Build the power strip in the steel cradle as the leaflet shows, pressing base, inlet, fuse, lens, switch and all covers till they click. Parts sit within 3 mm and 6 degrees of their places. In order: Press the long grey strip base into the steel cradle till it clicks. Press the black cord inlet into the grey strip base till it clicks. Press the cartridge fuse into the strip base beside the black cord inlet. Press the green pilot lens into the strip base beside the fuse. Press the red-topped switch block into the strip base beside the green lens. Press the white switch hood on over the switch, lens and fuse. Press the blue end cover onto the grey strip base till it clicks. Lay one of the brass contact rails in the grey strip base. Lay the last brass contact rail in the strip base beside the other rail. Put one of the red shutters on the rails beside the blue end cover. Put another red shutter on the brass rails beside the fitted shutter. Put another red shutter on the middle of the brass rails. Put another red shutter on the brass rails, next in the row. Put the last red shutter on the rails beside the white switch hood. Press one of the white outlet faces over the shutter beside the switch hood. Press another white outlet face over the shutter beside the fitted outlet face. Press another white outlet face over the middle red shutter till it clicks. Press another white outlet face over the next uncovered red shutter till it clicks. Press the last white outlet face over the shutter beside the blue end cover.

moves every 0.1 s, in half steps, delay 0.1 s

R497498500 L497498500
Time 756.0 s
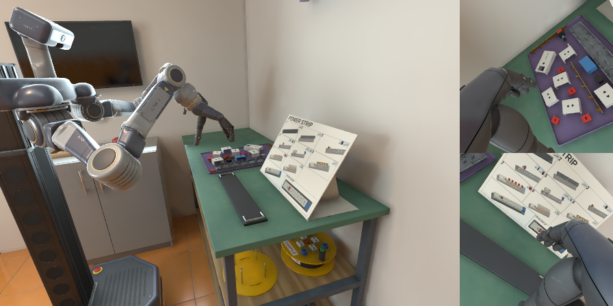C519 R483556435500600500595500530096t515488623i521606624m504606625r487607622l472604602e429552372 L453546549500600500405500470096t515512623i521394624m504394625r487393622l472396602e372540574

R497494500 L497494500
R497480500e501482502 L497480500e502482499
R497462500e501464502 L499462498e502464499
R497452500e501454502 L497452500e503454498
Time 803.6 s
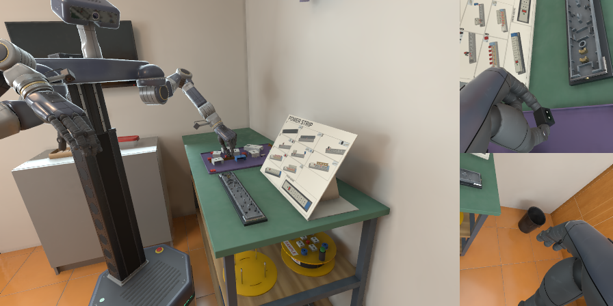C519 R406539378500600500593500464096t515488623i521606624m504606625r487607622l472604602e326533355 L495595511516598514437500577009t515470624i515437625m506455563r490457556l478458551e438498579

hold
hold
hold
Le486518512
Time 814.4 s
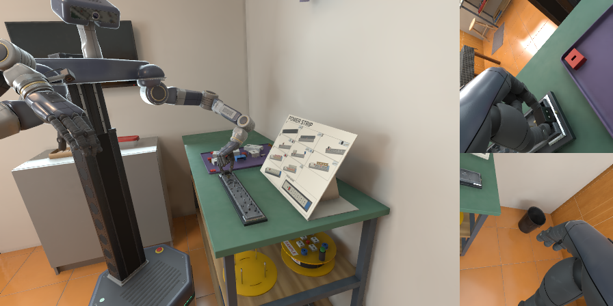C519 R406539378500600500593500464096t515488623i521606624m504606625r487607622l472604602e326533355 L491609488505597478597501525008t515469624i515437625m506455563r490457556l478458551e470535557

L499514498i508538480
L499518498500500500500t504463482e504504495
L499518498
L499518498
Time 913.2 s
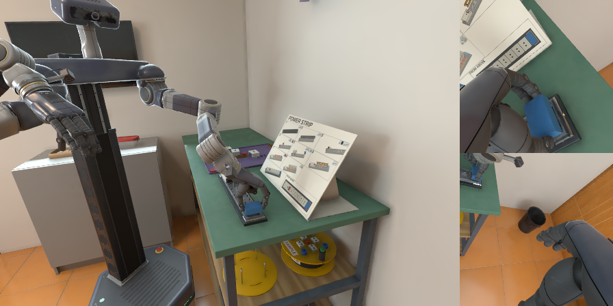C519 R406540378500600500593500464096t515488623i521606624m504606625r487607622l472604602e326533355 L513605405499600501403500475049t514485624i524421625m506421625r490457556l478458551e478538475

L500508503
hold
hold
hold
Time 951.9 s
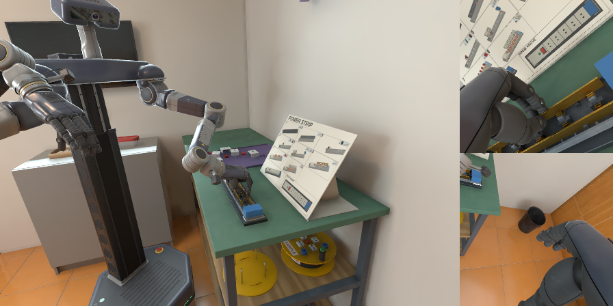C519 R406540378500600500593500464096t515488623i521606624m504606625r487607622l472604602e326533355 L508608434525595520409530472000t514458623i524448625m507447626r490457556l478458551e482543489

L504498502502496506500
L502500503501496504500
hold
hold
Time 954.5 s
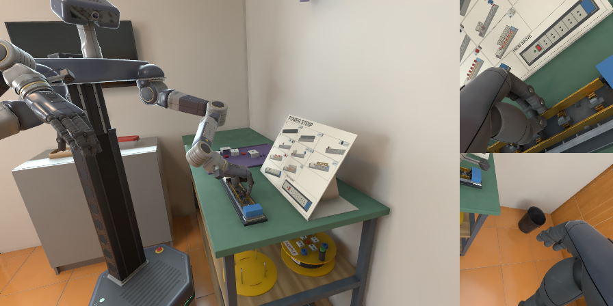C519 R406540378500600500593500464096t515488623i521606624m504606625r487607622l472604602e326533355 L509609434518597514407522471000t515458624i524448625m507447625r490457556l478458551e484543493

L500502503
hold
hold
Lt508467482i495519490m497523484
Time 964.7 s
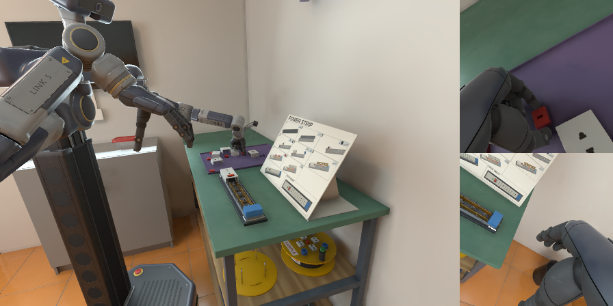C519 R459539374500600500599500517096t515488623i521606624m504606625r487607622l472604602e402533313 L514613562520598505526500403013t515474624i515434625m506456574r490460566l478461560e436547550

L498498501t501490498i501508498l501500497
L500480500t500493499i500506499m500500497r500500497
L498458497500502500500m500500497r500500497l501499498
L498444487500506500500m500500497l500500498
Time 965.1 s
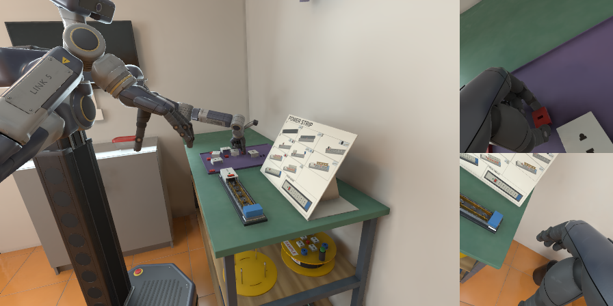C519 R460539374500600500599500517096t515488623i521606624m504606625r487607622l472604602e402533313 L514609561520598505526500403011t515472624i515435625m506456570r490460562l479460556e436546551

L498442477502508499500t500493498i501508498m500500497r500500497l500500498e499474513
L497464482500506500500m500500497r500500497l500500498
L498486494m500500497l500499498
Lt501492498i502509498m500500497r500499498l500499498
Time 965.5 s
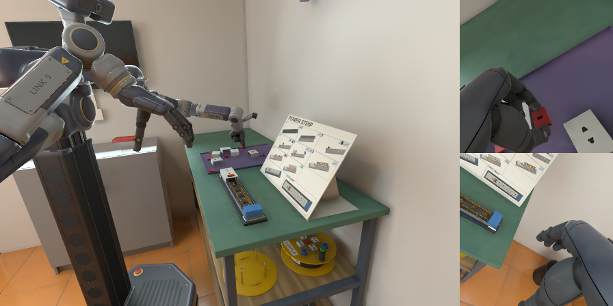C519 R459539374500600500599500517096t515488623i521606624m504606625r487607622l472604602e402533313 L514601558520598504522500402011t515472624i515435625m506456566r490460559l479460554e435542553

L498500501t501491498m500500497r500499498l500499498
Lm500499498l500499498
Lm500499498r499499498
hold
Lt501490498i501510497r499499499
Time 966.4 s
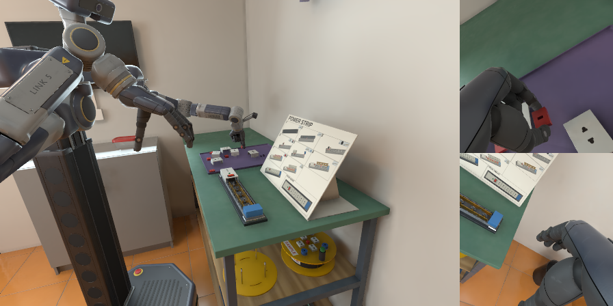C519 R459539374500600500599500517096t515488623i521606624m504606625r487607622l472604602e402533313 L514601558520598504522500402011t515472624i516435625m506455562r490457556l478458551e435542553

L496464436502520499500
L495468410500528500500i501511497e507488500
L496480395498532501500t502488497i502512497
L496490390500534500500
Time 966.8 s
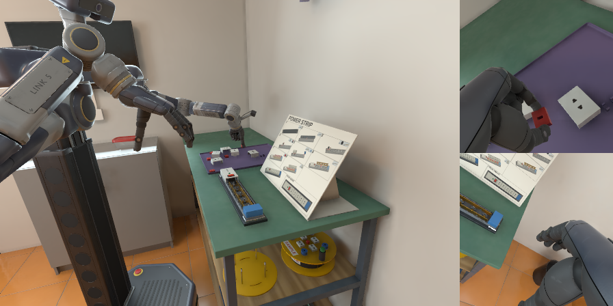C519 R459539374500600500599500517096t515488623i521606624m504606625r487607622l472604602e402533313 L513596543521598502506500400011t515471624i515435625m506455562r490457556l478458551e436541553

L497494389500534500500e524504483
L494496389498534501500e532496480
L496496390498534501500
L496498390500534500500
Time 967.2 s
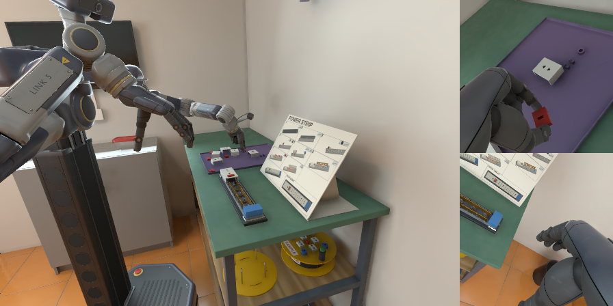C519 R459540374500600500599500517096t515488623i521606624m504606625r487607622l472604602e402533313 L513594519520598496480500402011t516471624i516435625m506455562r490457556l478458551e441541550

L496498390500534500500e539504465
L496500390500534500500e542498463
L496502390500534500500e543500457
L497502389498534501500e542504453
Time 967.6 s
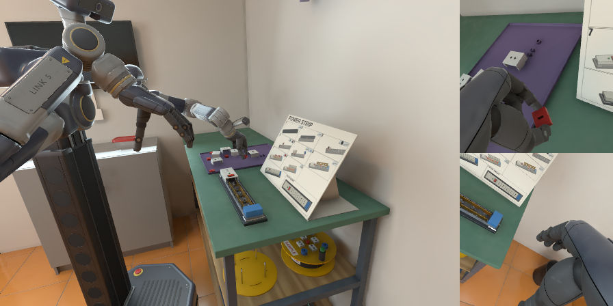C519 R459540374500600500599500517096t515488623i521606624m504606625r487607622l472604602e402533313 L512595495518598492456501410011t516471624i516435625m506455562r490457556l478458551e449541542

L497502389497534500500e541502451
L496502390499534498500e541500447
L495502393500534500500e538500443
L497504392498534501500e535502438
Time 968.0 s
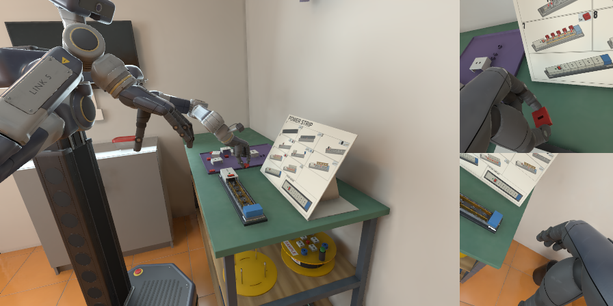C519 R459539373500600500599500517096t515488623i521606624m504606625r487607622l472604602e402533313 L511595470516598487434501425011t516471624i516435625m506455562r490457556l478458551e458542531

L496504390498534501500e532500438
L496506390499534498500e531496434
L497508392499534498500e527498431
L497510392500534500500e522502431
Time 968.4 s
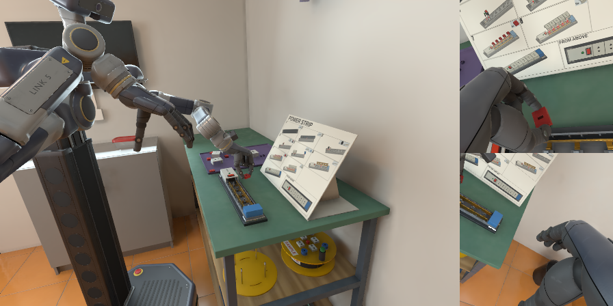C519 R459540373500600500599500517096t515488623i521606624m504606625r487607622l472604602e402533313 L511597442511598483415500447011t516471624i516435625m506455562r490457556l478458551e467541513

L496512395500532500500e517500431
L496516402497530500500e514500436
L496520415497526500500e508504445
L496526439499520498500
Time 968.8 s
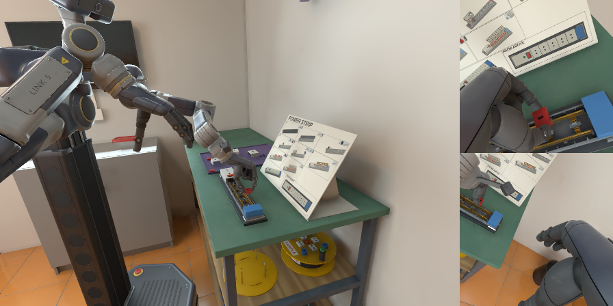C519 R459540373500600500599500517096t515488623i521606624m504606625r487607622l472604602e402533313 L510600423507598481406500465011t516471624i516435625m506455562r490457556l478458551e470541502

L498526462499514498500
L498518484
hold
hold
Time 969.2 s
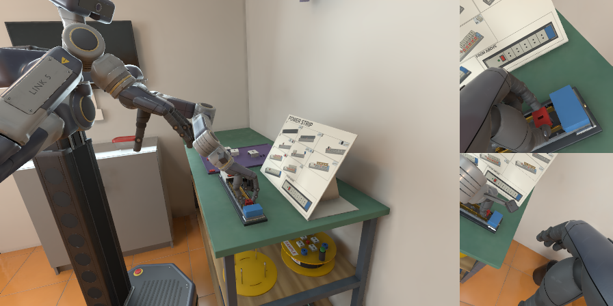C519 R459540373500600500599500517096t515488623i521606624m504606625r487607622l472604602e402533313 L510605415505598481404500473011t516471624i516435625m506455562r490457556l478458551e470543495

hold
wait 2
L500498503
L501498504
hold
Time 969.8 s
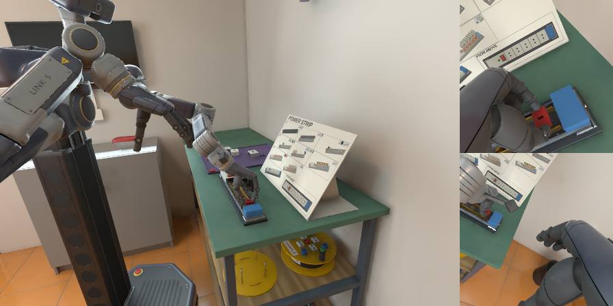C519 R459540373500600500599500517096t515488623i521606624m504606625r487607622l472604602e402533313 L510605415505598480404500473011t516471624i516435625m506455562r490457556l478458551e470544495

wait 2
L497500500
L497504500
L497506500
L498506501
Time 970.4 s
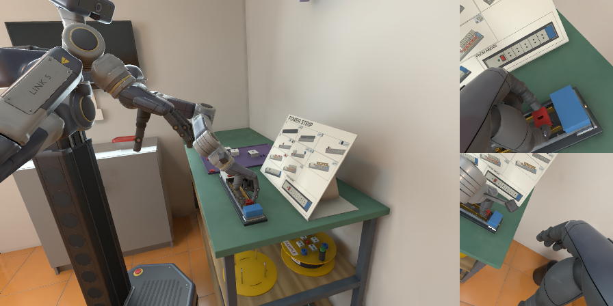C519 R459540373500600500599500517096t515488623i521606624m504606625r487607622l472604602e402533313 L510605415505598480404500473011t516471624i516435625m506455562r490457556l478458551e470544495

L498506501
L497506502
L497504502
hold
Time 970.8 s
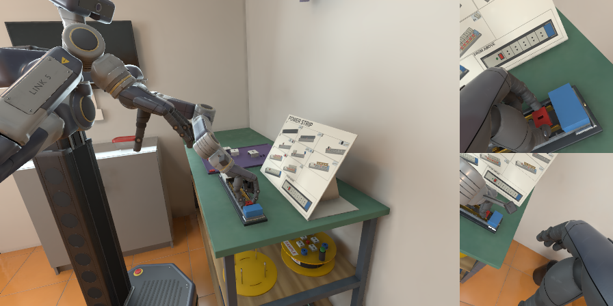C519 R459540373500600500599500517096t515488623i521606624m504606625r487607622l472604602e402533313 L510607415506598481404500473011t516471624i516435625m506455562r490457556l478458551e469545495

hold
hold
Lt500494499i501506499
Lt500499500i500501500
Lt500502500i500499500
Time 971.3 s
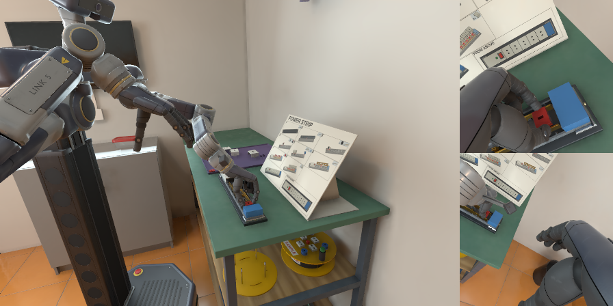C519 R459540373500600500599500517096t515488623i521606624m504606625r487607622l472604602e402533313 L510607415505598480404500473012t516472624i516435625m506455562r490457556l478458551e469545495

Lt500503500i500497500
Lt500504500i500496500
hold
Lt500503500i500497500m500501505r500501502l500501503
Lm500502507r500502506
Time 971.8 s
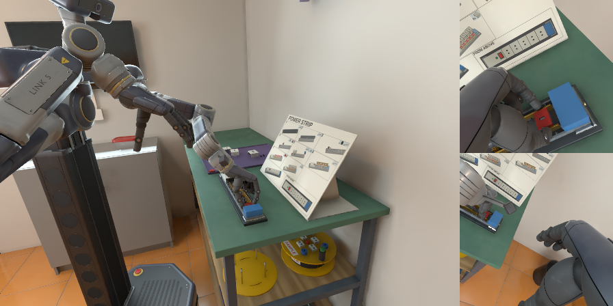C519 R459540373500600500599500517096t515488623i521606624m504606625r487607622l472604602e402533313 L510607415505598480404500473018t515476624i516430626m506455563r490457556l478458551e469545495

Lm500502508r500502504l501502506
Lm500500506r500503504
L498488504501500502500m500499505r500502504l500500503
L496470508l500500502
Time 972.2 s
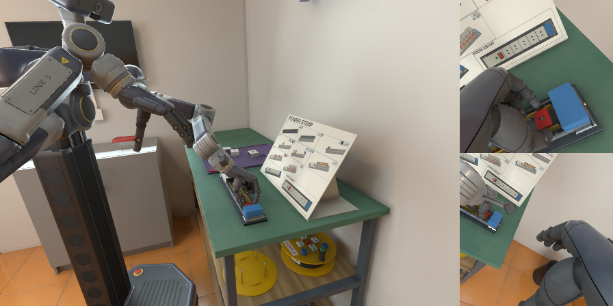C519 R459540373500600500599500517096t515488623i521606624m504606625r487607622l472604602e402533313 L510607415505598480404500473019t515477624i516429626m506457571r490459561l479461557e469545495

L491460529500498500500l500500502e506478525
L484462560502494499500r500499502e502480550
L477472585503490500500e493488566
L474480597504488502500e486494576
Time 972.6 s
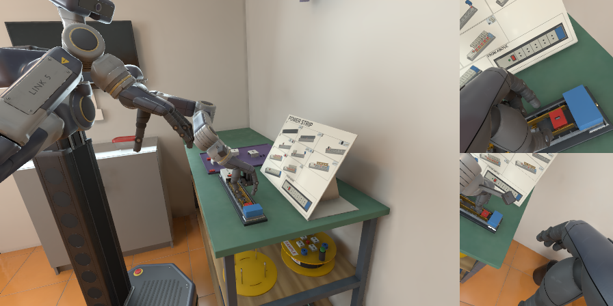C519 R459540373500600500599500517096t515488623i521606624m504606625r487607622l472604602e402533313 L508600422506598482404500471020t515478624i516429626m506456574r490461565l478461559e470541501

L473484603504486502500e480494578
L471488604504486502500e472496581
L471492604504488502500e465498582
L469494605504488502500e460494582
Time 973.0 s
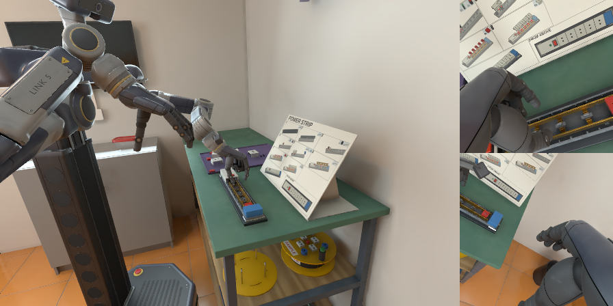C519 R459540373500600500599500517096t515488623i521606624m504606625r487607622l472604602e402533313 L502596446506599485408500461020t515478624i516429626m506456574r490460566l478461559e463540523

L469494605504486502500e455490579
L471494604504486502500e450486578
L473496603504488502500e443486575
L471496604504488502500e435486571
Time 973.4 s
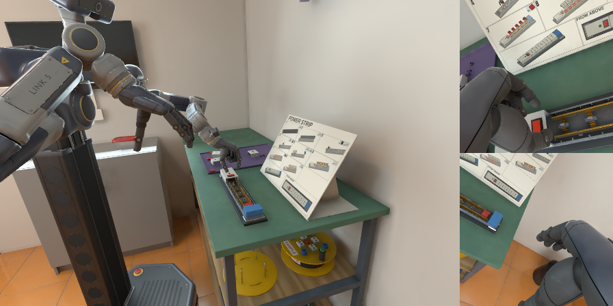C519 R459539373500600500599500517096t515488623i521606624m504606625r487607622l472604602e402533313 L497595466507599487412500453020t515478624i516429626m506456574r490460566l478461559e455538537

L471496604504486502500e430482567
L471498604504486502500e425478563
L471498604505488504500e419476558
L473498603505488504500e413474554
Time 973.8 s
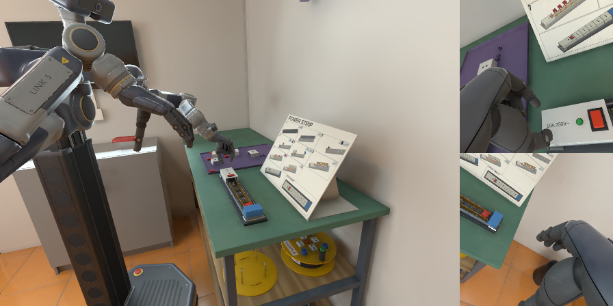C519 R459540374500600500599500517096t515488623i521606624m504606625r487607622l472604602e402533313 L490595492506599491418500443020t515478624i516429626m506456574r490460566l478461559e435533556

L473498603504486502500e410472547
L471500604502486503500e407468539
L473500603502488503500e408470529
L473500603504488502500e410468522
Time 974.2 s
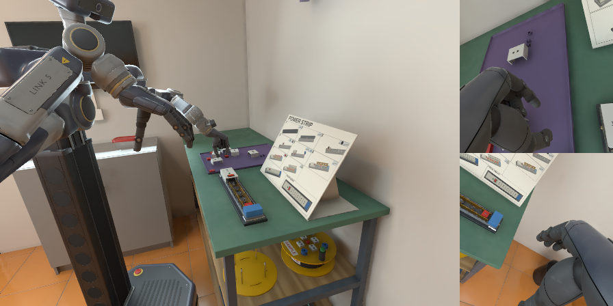C519 R459539374500600500599500517096t515488623i521606624m504606625r487607622l472604602e402533313 L484595515505600494424500436020t515478624i516429626m506456574r490460566l478461559e414527564

L470500602504486502500e413468515
L470500602504486502500e420468508
L473502603504488502500e424472503
L473504603502488503500e434476498
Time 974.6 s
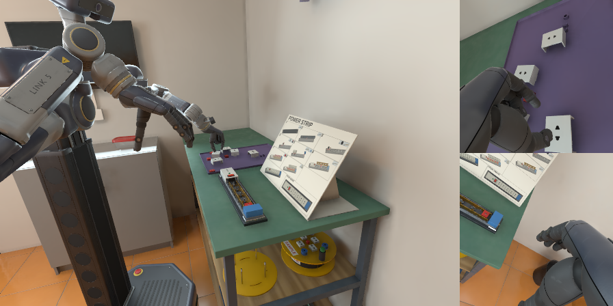C519 R459540374500600500599500517096t515488623i521606624m504606625r487607622l472604602e402533313 L478595537503600497430500428020t515478624i516429626m506456574r490460566l478461559e396520566

L473506603502486503500e442480495
L473508603504486502500e454484494
L474510597504488502500e459482495
L474514587501490502500e471490494
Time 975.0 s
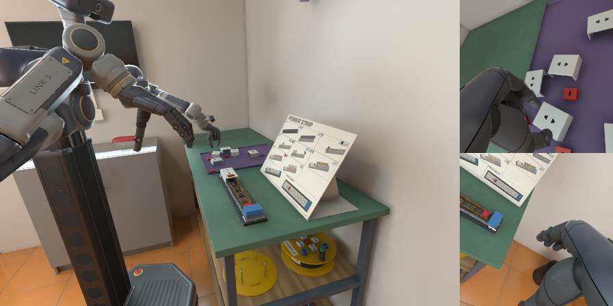C519 R459539374500600500599500517096t515488623i521606624m504606625r487607622l472604602e402533313 L473597557501600499437500423020t515478624i516429626m506456574r490460566l478461559e387517566

L480520568501490502500e483500497
L486524546
L491522526503496500500
L494510512
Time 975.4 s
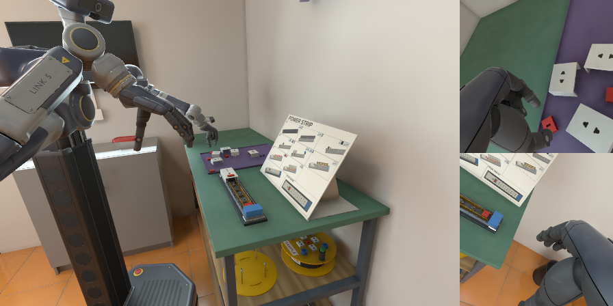C519 R459539374500600500599500517096t515488623i521606624m504606625r487607622l472604602e402533313 L469601573500600499442500419020t515478624i516429626m506456574r490460566l478461559e383516565

hold
hold
hold
hold
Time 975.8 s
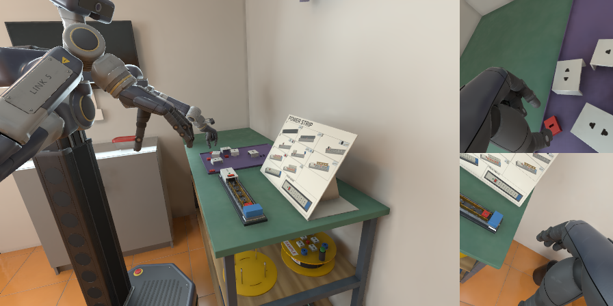C519 R459539374500600500599500517096t515488623i521606624m504606625r487607622l472604602e402533313 L469603574500600500443500418020t515478624i516429626m506456574r490460566l478461559e383517565

hold
L499498496
L499498496
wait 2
L497518500t500497499i500503499
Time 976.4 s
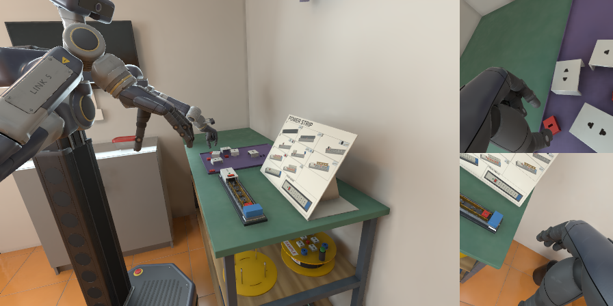C519 R459539374500600500599500517096t515488623i521606624m504606625r487607622l472604602e402533313 L469603574500600501443500418020t515478624i516429626m506456574r490460566l478461559e383517565

L494536499t500493499i500508499m500500498r500500498l501500498
L494540499t500498500i500502500m499500500r500500501l501500500
L496536501t500495499i500505499m500500499r500500499l500500499
L497528500t499503501i499496501m500500501r500500501l500500501
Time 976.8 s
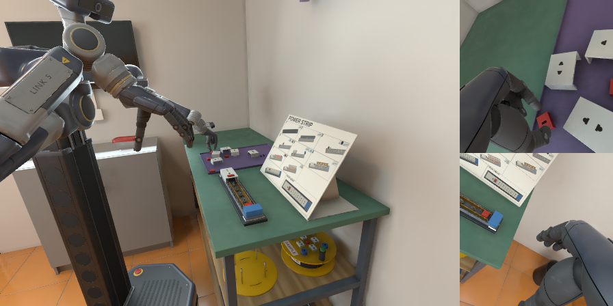C519 R459539374500600500599500517096t515488623i521606624m504606625r487607622l472604602e402533313 L468610574500600500443500418013t515473624i516433625m506456573r490460565l479461559e383524564

L499518498m500500501
L499508498t500504501
Li500499500
hold
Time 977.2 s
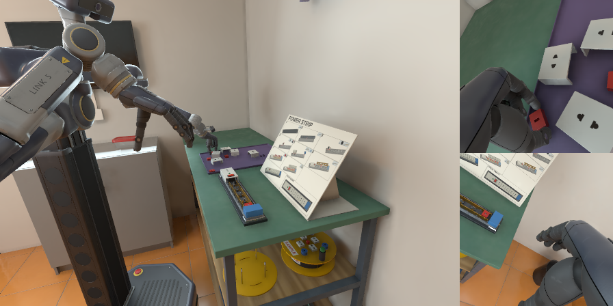C519 R459539374500600500599500517096t515488623i521606624m504606625r487607622l472604602e402533313 L468613574500600501443501418017t515476624i515431625m506456574r490460566l479460559e383526564

Li500498500
hold
Lt500501500
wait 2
L497502500t500495500i500505500
Le504492502
Li500506500
L497502500498502501500t500495500i500506500
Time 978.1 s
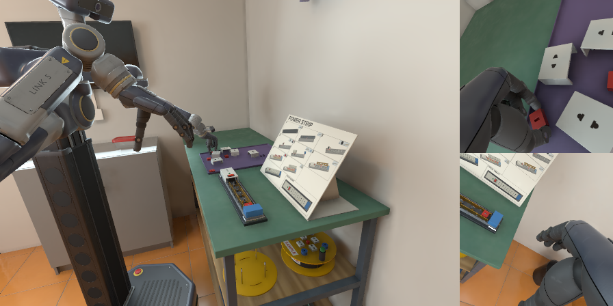C519 R459540374500600500599500517096t515488623i521606624m504606625r487607622l472604602e402533313 L468613574500600501442501418013t515473624i515433626m506456574r490460566l479460559e384526564

Lt500498499i500504499
Lt500494498i501509497m500500499r500500499l500500499
Lt501489497i502513496m500500497r500500497l500500497
Lt501487496i502513496
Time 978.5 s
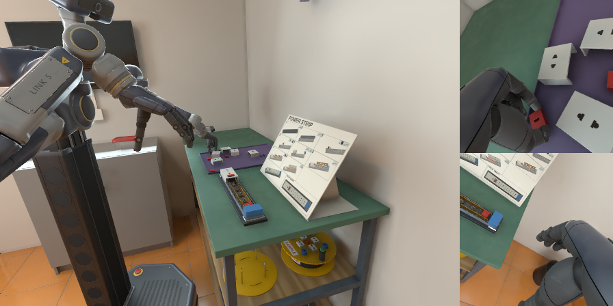C519 R459539374500600500599500517096t515488623i521606624m504606625r487607622l472604602e402533313 L468613574500600500442500419011t515472624i515435625m506456574r490460565l479460559e384525565

L497490500m500500497r500500497
L498470497t501487497m500500497r500500497l501499498
L501452492m500500497l501499498
L503442480500502500500m500500497r500500497l501499498
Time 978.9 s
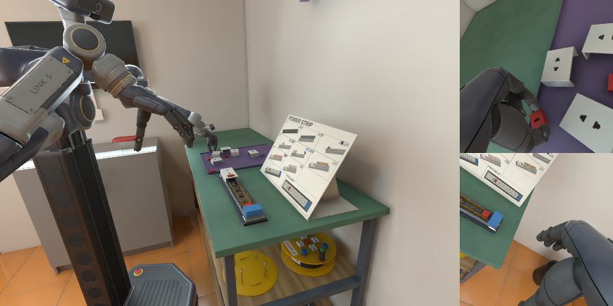C519 R460539374500600500599500517096t515488623i521606624m504606625r487607622l472604602e402533313 L468609573500600500442500419011t515471624i515436625m506456570r490460561l479460556e383523565

L503452476500504500500m500500497r500500497l500500498
L501476487
L500494497m500500497r500499498l500500498
hold
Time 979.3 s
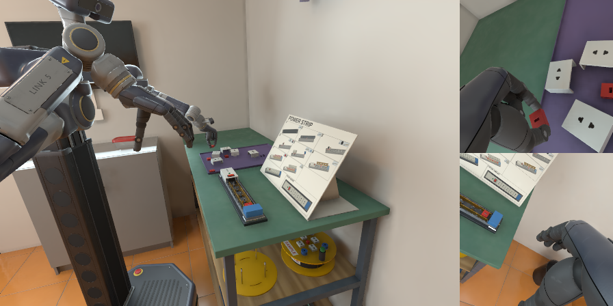C519 R459539374500600500599500517096t515488623i521606624m504606625r487607622l472604602e402533313 L469601570500600500440500420011t515471624i515436625m506456566r491460558l479460553e383517565

Lm500500497l500499498
Lm500499498r499499499
L498496494
L505480469499504498500e510488500
L514466441500508500500r500498499e518480504
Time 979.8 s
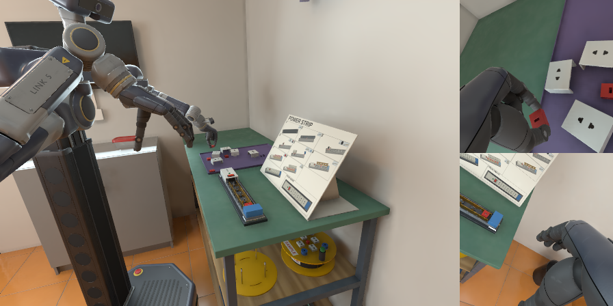C519 R459539374500600500599500517096t515488623i521606624m504606625r487607622l472604602e402533313 L469601570500600500440500420011t515471624i515435625m506455563r490459557l478459551e383517565

L521470416500512500500e533494506
L525480401500512500500e547508508
L526488395500512500500e562516508
L526492395500514500500e571516506
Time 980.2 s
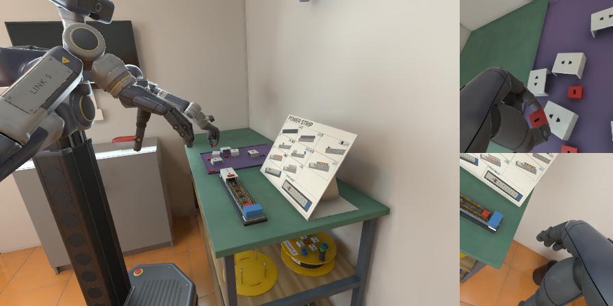C519 R459539374500600500599500517096t515488623i521606624m504606625r487607622l472604602e402533313 L474595553500600500434500424011t515471624i515435625m506455563r490457556l478459551e390516566

L526494395500514500500e580520502
L526496395500514500500e590524495
L525498394500514500500e593528490
L526500395500514500500e600532478
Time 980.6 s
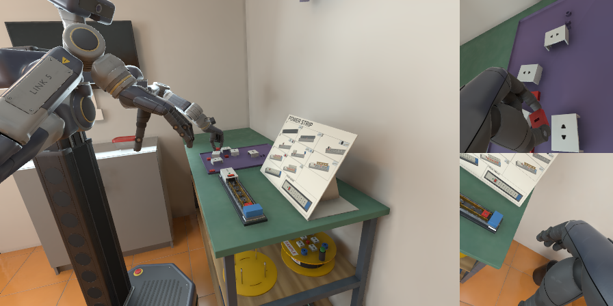C519 R459539374500600500599500517096t515488623i521606624m504606625r487607622l472604602e402533313 L480594530500600500427500432011t515471624i515435625m506455563r490457556l478459551e407520566

L526500395500514500500e604532467
L526500395500514500500e604528460
L525502394500514500500e601528453
L526500395499514498500e596524442
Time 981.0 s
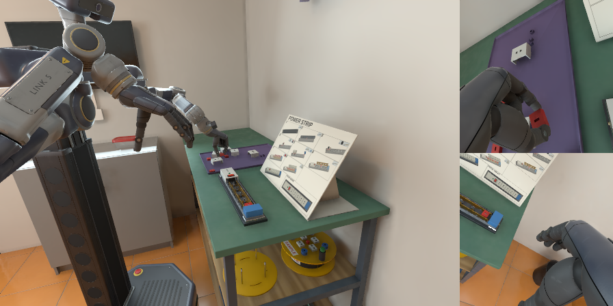C519 R459540374500600500599500517096t515488623i521606624m504606625r487607622l472604602e402533313 L486594504500600501419500441011t515471624i515435625m506455563r490457556l478459551e435528557

L526502395499514498500e590524433
L526502395500514500500e585522427
L526504395500514500500e578520423
L526504395500514500500e570516419
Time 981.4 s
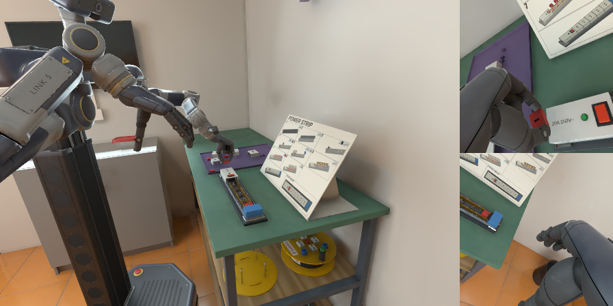C519 R459540374500600500599500517096t515488623i521606624m504606625r487607622l472604602e402533313 L492595481500600501414501449011t515471624i515435625m506455563r490457556l478459551e454533541

L525504397499514498500e560512415
L525504397499514498500e552510414
L526506398499514498500e545508411
L526508398500514500500e538510412
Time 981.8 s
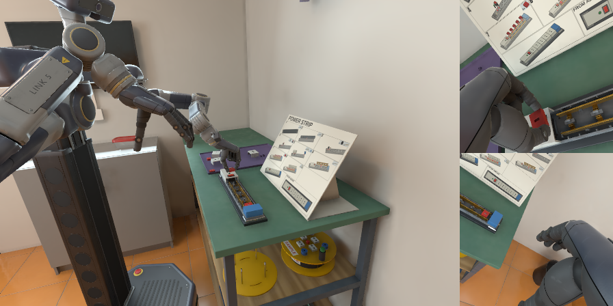C519 R459539373500600500599500517096t515488623i521606624m504606625r487607622l472604602e402533313 L498596461500600501409501458011t515471624i515435625m506455563r490457556l478459551e463535527

L525510397497514500500e531508409
L524512399497514500500e524506409
L524514409499512498500e517504417
L520520422499510498500e509506427
